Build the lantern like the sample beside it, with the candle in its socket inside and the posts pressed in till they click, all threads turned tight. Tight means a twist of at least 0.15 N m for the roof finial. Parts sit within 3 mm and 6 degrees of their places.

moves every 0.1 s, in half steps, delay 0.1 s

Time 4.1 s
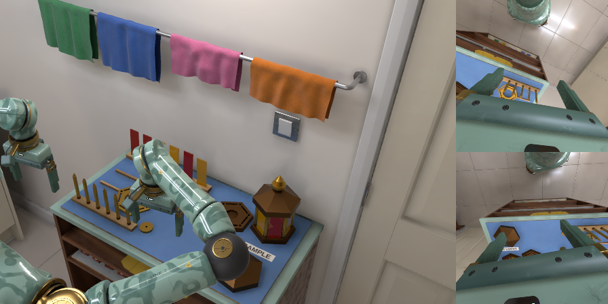C537 R464716457500600499407500536110e507675400 L382708486499600500407500537110e309656487

hold
B501499500
B503498499
R500500500 L500500500 B505496498
B508495496
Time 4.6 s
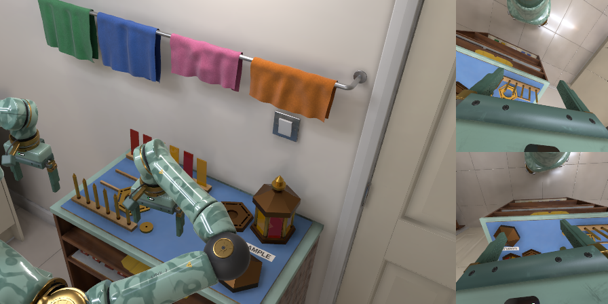C537 R465716457500600499407500536110e507675400 L383708486499600500407500537110e310656488

B511493495
B513491495
B515488494
L501498498 B517487493
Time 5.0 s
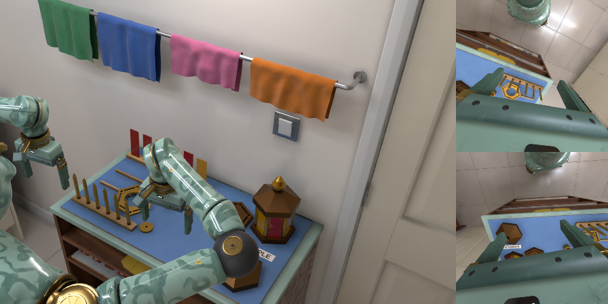C537 R471716459500600499407500537110e512675401 L389708489499600500408500538110e316656491

B520486491
B522485491
B523483490
B524482490
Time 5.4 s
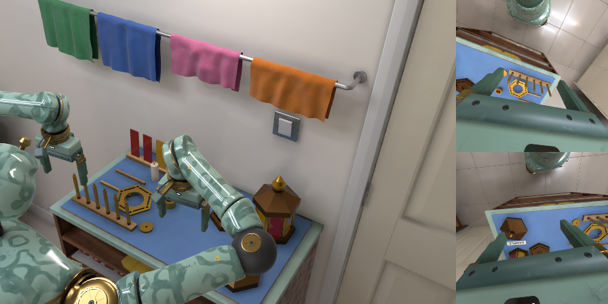C537 R481716462500600499408500540110e521675403 L401708495499600500409500540110e327656498

B526481489
B527480489
B527480489
B528480488
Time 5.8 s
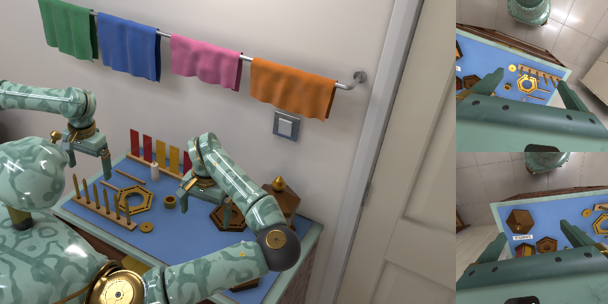C537 R496716466500600499410500543110e533675406 L416708501499600500410500543110e342656507

R499498497 B528480488
B528480488
B527480489
B527480489
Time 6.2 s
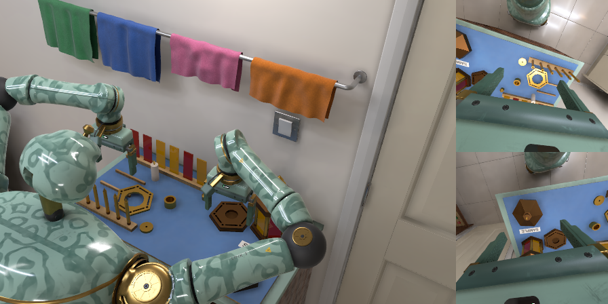C537 R511716469500600499411500546110e546675408 L432708507499600500411499547110e358656515

B526481489
B525482489
B524483490
B522484491
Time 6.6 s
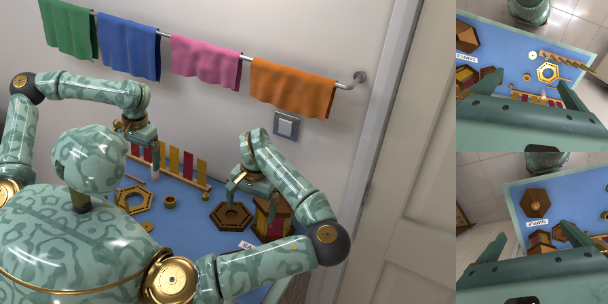C537 R525716472500600499413500549110e558675409 L448708512499600500413499549110e374656523

B520485492
B518487492
B516489493
B514490494
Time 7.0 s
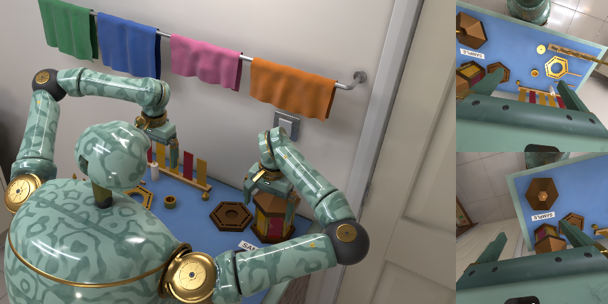C537 R536716474499600499414500551110e568675411 L460708516499600500414499551110e387656529

B512492496
B509494497
B506496497
B503497498
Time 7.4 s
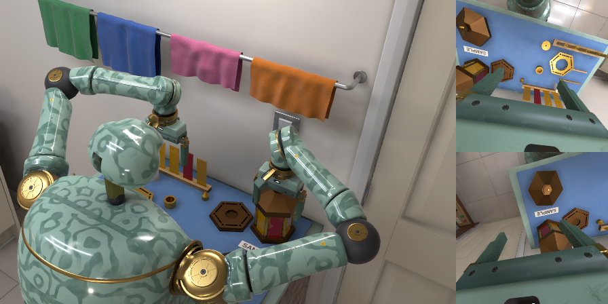C537 R542716475499600499414500552110e573675411 L466708518499600500415499552110e394656532

hold
hold
hold
hold
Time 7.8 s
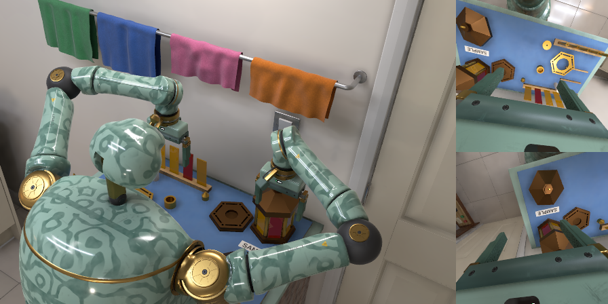C537 R542716475500600499415500552110e574675411 L467708518499600500415499553110e396656533

hold
R510498492500510500500 L517520504500508500491
R520498487500520500500 L538544507500518500476
R531500482500528500500 L556566512500526500500
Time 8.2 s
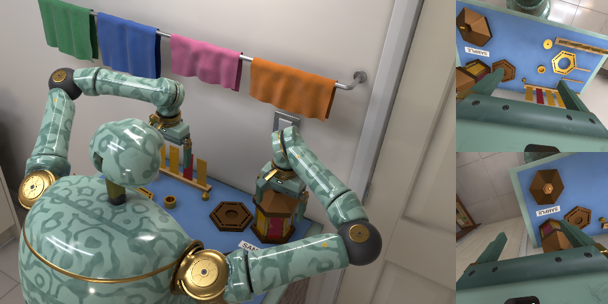C537 R544716474500600499417500556110e574675410 L469711519499600500417500556095e397657533

R537500479500532500500 L567578514500530500485
R538498477500536500500 L570584516500534500500
R537498476500538500500 L572584517501534498485
R537498476501538498500 L572586517501534498500
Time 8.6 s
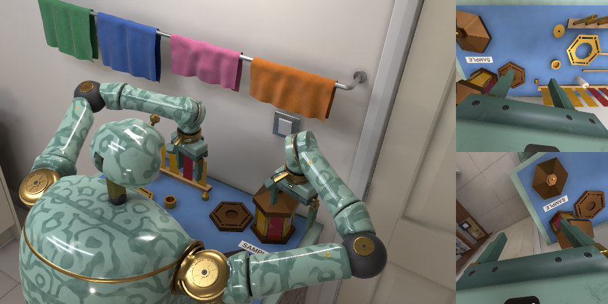C537 R551716470499600500433500574110e575677404 L483728522498600499432499573058e411669537

R538498474500536500500 L573586516501534498485
R539498475498536499500 L573586516501534498500
R538498477498536499500 L572586517501534498486
R537498476500536500500 L572586517501536498500
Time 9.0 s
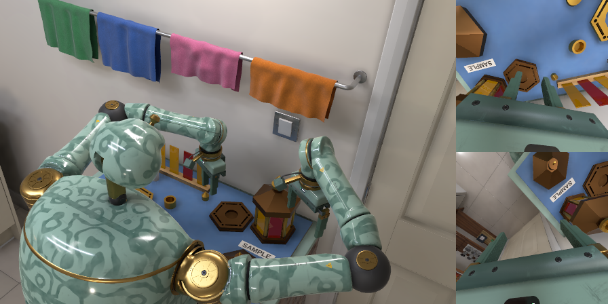C537 R560715465500600499456500590110e576679397 L498746525498600499452500588028e426684537

R537498476500536500500 L570584516502534497488
R539498475501536498500 L566582516502532497500
R537498476501536498500 L555578514501526498500
R537498476500538500500 L533556507501516498500
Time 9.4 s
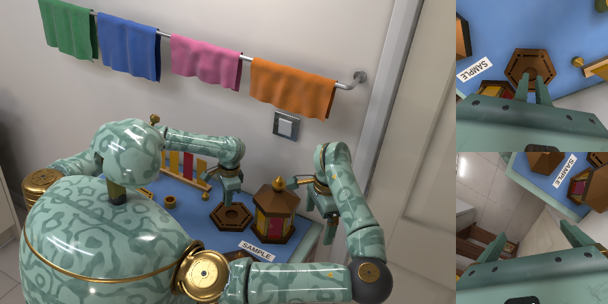C537 R568715460500600500481500598110e575681391 L513764529499600499474500597015e439700531

R537498476500538500500 L513532501
R537498476498536499500 L502516501
R537498476498536499500 L499508502
R537498476500536500500
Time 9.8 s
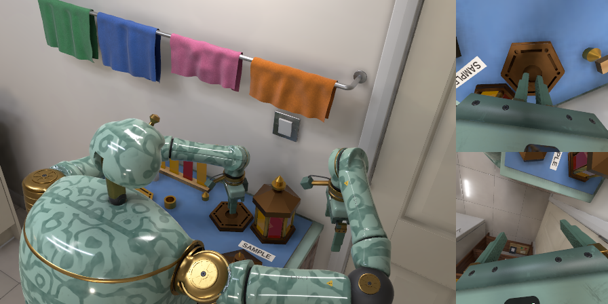C537 R576715455500600500509500600110e575683387 L516771529499600500479500598015e444706527

R536500478501534498500 L498500499
R529500480501528498500
R520498487500520500500
R509498494498510499500
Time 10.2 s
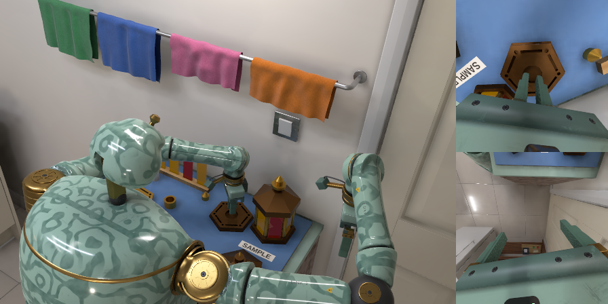C537 R583715451500600500531500595110e574684383 L516771529500600500479500598015e444706527

hold
R500498500
hold
hold
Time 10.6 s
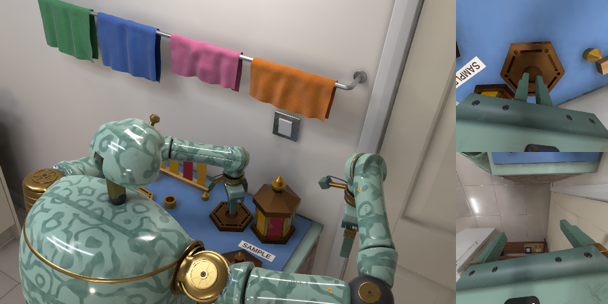C537 R584715451500600500534500594110e574684383 L515771529500600500479500598015e444706527

R498500499 L500512500
L500524500
L500528500
L498524496
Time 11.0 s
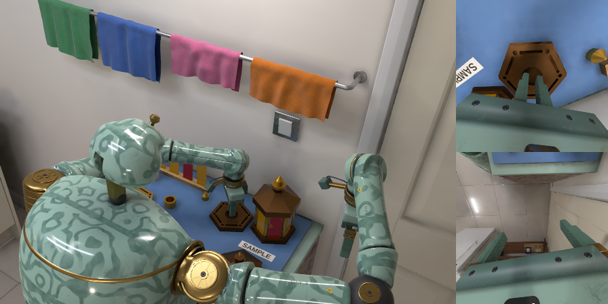C537 R584715450500600500534500594110e574684383 L516774529500600500479500598015e444708527

L488514481
L478504464
L468502449
L463502439
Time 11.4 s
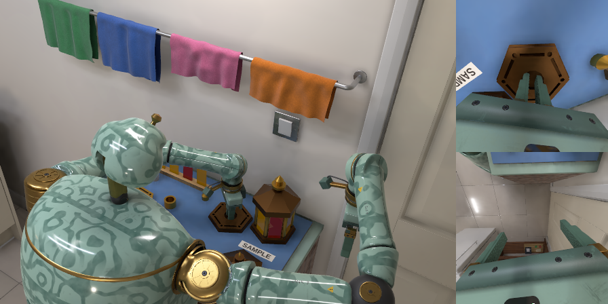C537 R585715451500600499534501594110e574684383 L514776527501600501478499598013e442709528

L464500434
L468500442
L478500460
hold
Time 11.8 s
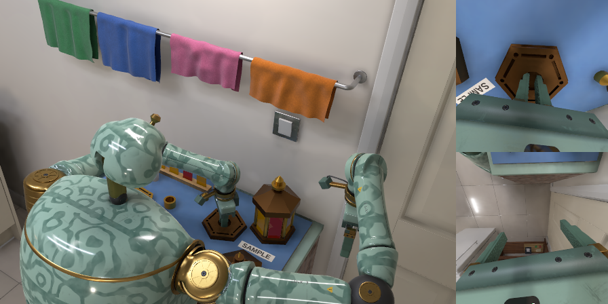C537 R584715451500600499534500594110e574684383 L508777518501600502478498598013e438709531

hold
hold
hold
hold
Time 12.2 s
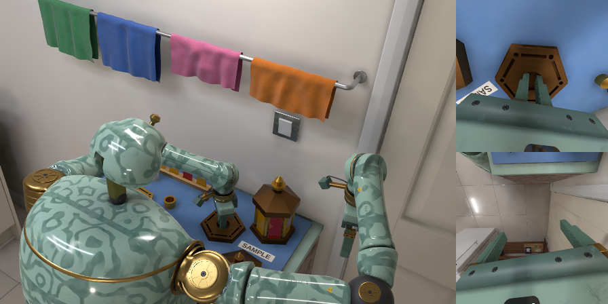C537 R584715451500600499534500594110e574684383 L508777517500600501478499598014e437709531

L496488488
L492478490497504501508
L476466504497512501500
L454460520499524502516
L436460537500532500500
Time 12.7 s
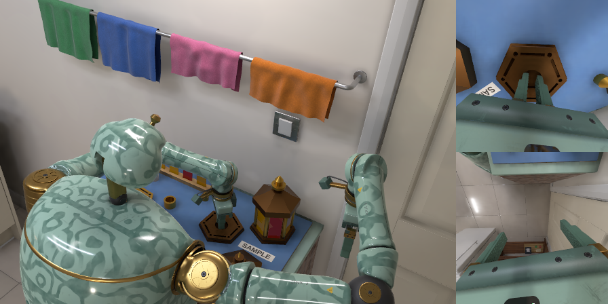C537 R584715450500600500534500594110e574684383 L505775517500600500482500598017e435707533

L429468545501536498522
L425474547501536498500
L426474545500536500531
L424474544500538500500
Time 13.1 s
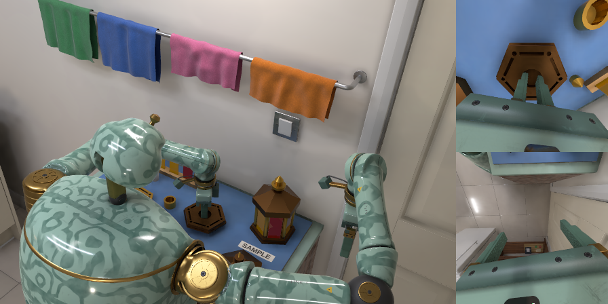C537 R584715451500600500534500594110e574684383 L491770526500600500507500600018e420706539

L424474544500538500540
L424474544501536498500
L423484543500536500514
L428494542499536502500
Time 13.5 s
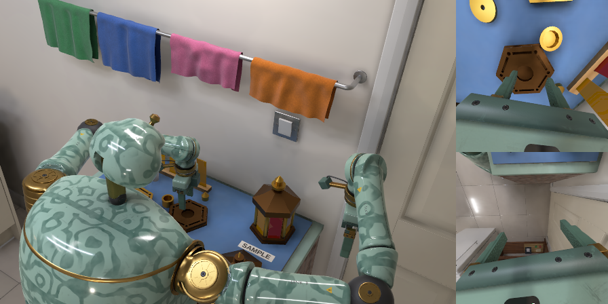C537 R584715450500600500534500594110e574684383 L477766534500600500531500595058e403705543

L438502539501530503500
L462510523502518501500
L486516508
L498514499
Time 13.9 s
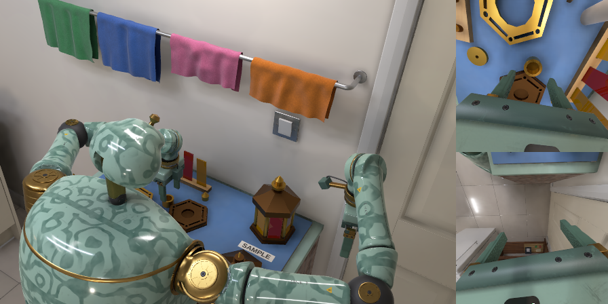C537 R584715451500600500534500594110e574684383 L463766543500600500553500585066e390706543

L501510498
L500504500
hold
hold
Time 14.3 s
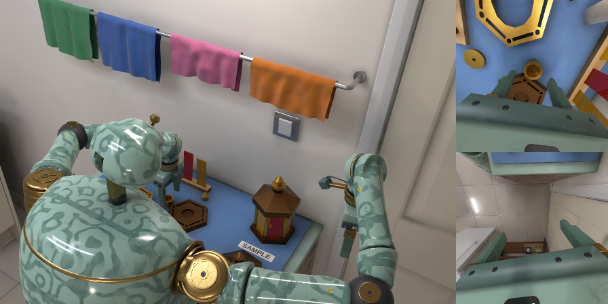C537 R584715450500600500534500594110e574684383 L463769543500600500553500585066e390708543

hold
L527494477500510500478
L553490453500520500460
L574492436500526500460
L576498437499526502482e583512493
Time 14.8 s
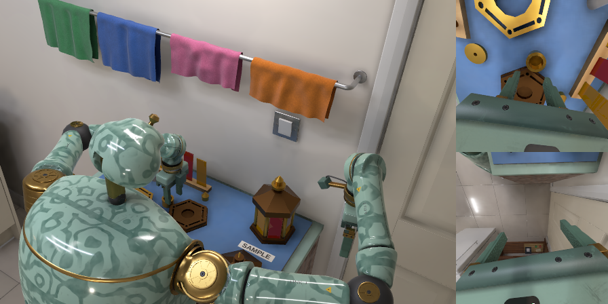C537 R584715451500600500534500594110e574684383 L468768538500600500559500581033e396708543

L550508458500518500500
L518516483
L499514497
L497510501498500499500
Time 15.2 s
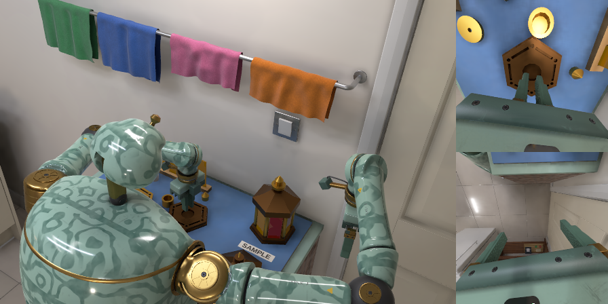C537 R584715450500600500534500594110e574684383 L479769529499600500569501572015e408710542

hold
hold
hold
hold
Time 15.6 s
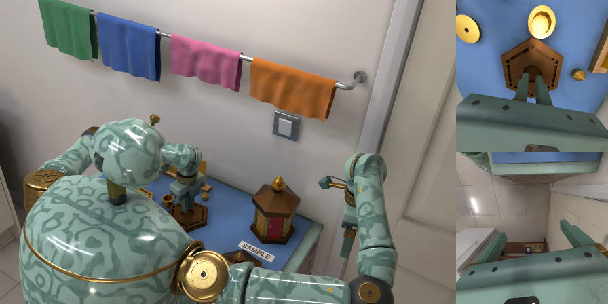C537 R584715450500600500534500594110e574684383 L479771529500600499569501572015e407711542

hold
L500512500
L501524498502500501500
L499530497
L500524496
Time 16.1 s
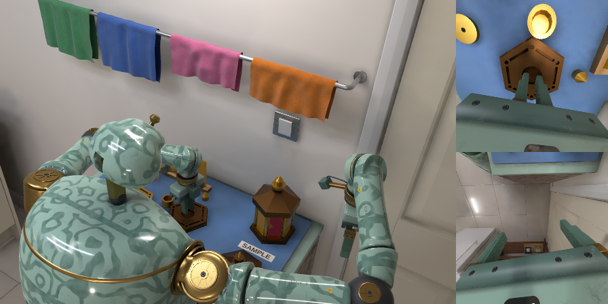C537 R584715450500600500534500594110e574684383 L479773529499600500569501572015e408713541

L502514482
L504504467
L507502455
L508502446
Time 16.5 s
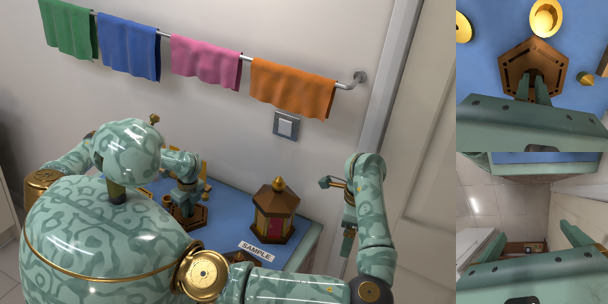C537 R584715451500600499534500594110e574684383 L479776528499600502569499573013e408714541

L506502461
hold
L501498491
L500492500
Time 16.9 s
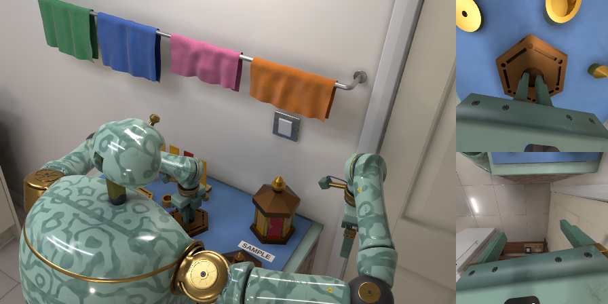C537 R584715450500600500534500594110e574684383 L480776522499600501569500572014e411714540

L500472500
L500456500
L498468499
hold
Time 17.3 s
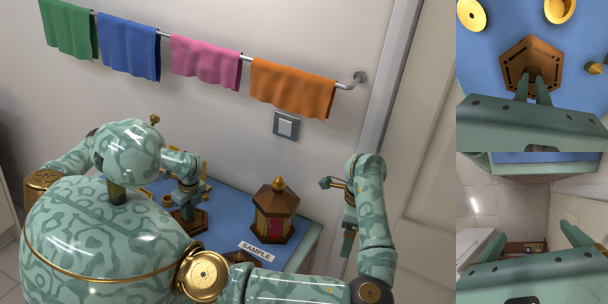C537 R584715450500600500534500594110e574684383 L480772522499600500569500572015e411711541

hold
hold
L489496510500510500507
L478492524500518500519
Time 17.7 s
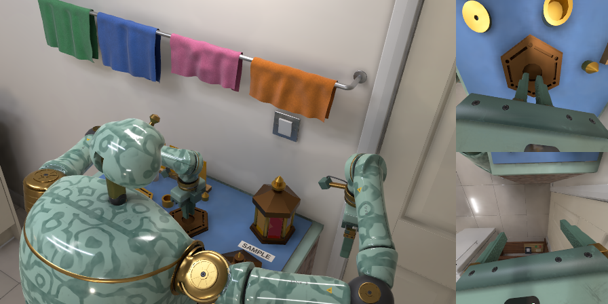C537 R584715450500600500534500594110e574684383 L480770522499600500570501572015e410710541

L468488536500526500500
L462488542500532500511
L459486545500536500500
L459486545500536500512
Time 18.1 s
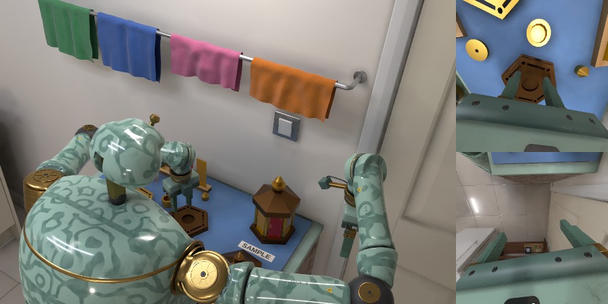C537 R584715450500600500534500594110e574684383 L473768530499600500583501556045e403710542

L459486545500536500500
L458488544500534500509
L459494543500532500500
L466500538500528500500
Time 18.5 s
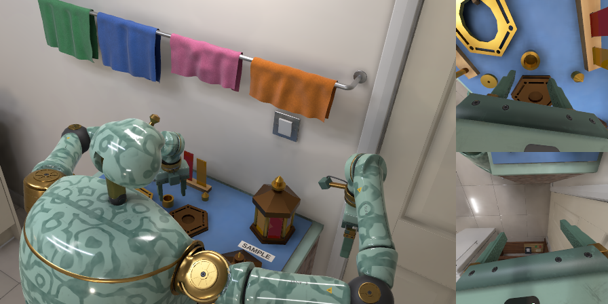C537 R584715450500600500534500594110e574684383 L464765540500600500595500533066e393710543

L481510523500518500500
L493516507
L498514499
L501508498
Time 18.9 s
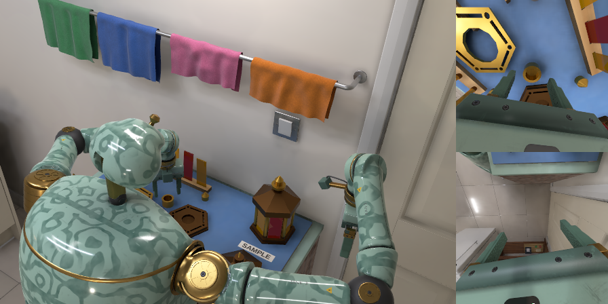C537 R584715450500600500534500594110e574684383 L461768544500600499598500522066e388712542

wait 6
L498498499
hold
hold
hold
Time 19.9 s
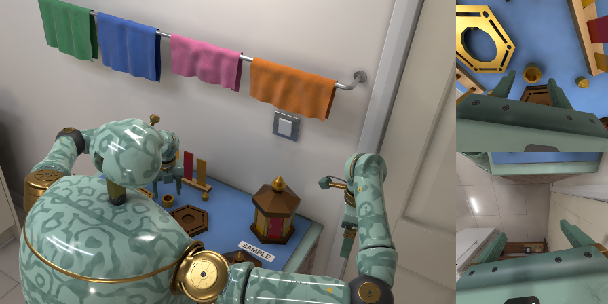C537 R584715450500600500534500594110e574684383 L461768544500600500597500522066e388713542

L499526497
L499548497
L499540497
L500516500
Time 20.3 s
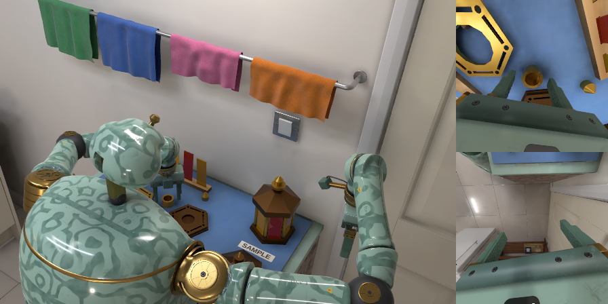C537 R584715450500600500534500594110e574684383 L461775544500600499597501522066e388716541

hold
hold
L498500499500500500468
hold
hold
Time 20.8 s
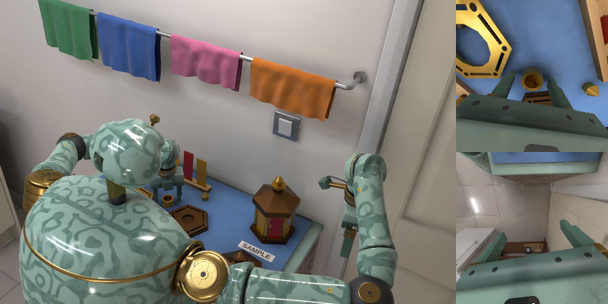C537 R584715450500600500534500594110e574684383 L461776544500600500597500522057e388717541

hold
L500496500
L500488500
L502476497500502500490
L513466483500508500500
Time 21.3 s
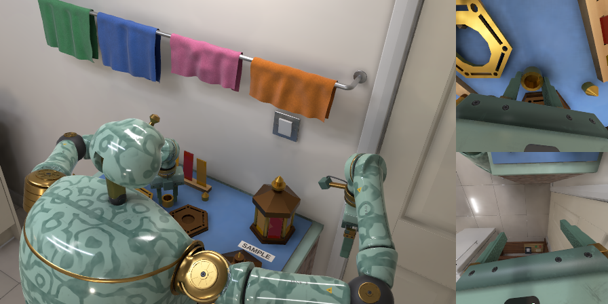C537 R584715450500600500534500594110e574684383 L461775544500600499597500522041e388716541

L528462468502518501500
L540472452500524500500
L547482445500528500500
L550488444500530500500
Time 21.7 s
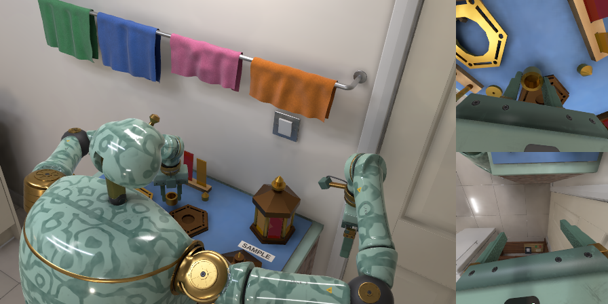C537 R584715450500600500534500594110e574684383 L466768538499600500599501511040e394713542

L550488444500532500500
L546496446498530499500
L539502454500524500500e546516491
L523510472500514500500e527520491
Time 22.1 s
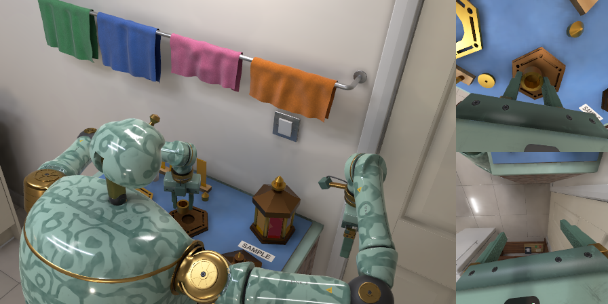C537 R584715450500600500534500594110e574684383 L476766526499600500599501489040e406713542

L508516488e509516494
L498514499
L497510501
hold
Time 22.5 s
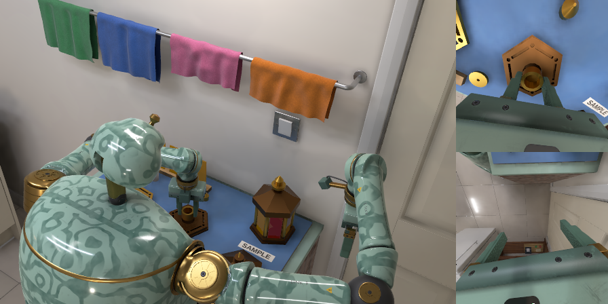C537 R584715450500600500534500594110e574684383 L479769522499600500598501482040e409716540

L500500500
hold
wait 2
L500504500
L501508498
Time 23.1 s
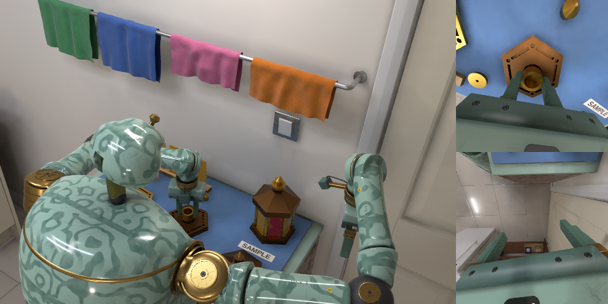C537 R584715450500600500534500594110e574684383 L479770522499600500598501483040e409717540

L501518498
L500522500
L498516499
hold
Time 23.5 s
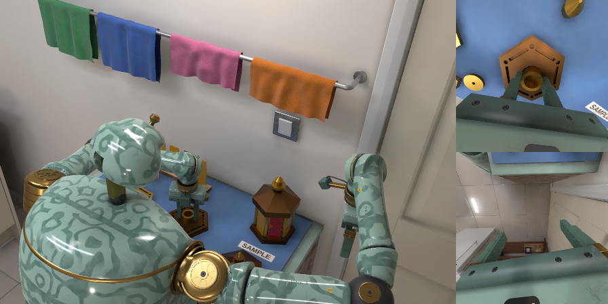C537 R584715450500600500534500594110e574684383 L480773522499600500598501483040e409719539

hold
L500500500500500500520
hold
hold
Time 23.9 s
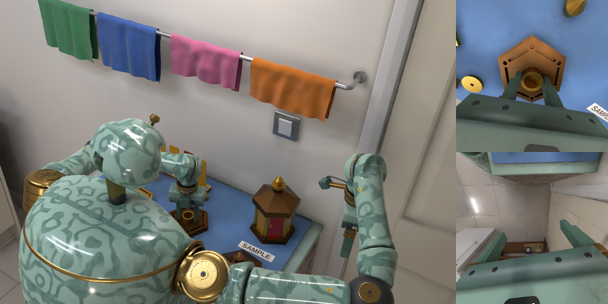C537 R584715450500600500534500594110e574684383 L480774522499600500598501483057e409720539

hold
L498496499
L498480499
L497464505
L482454529500506500500
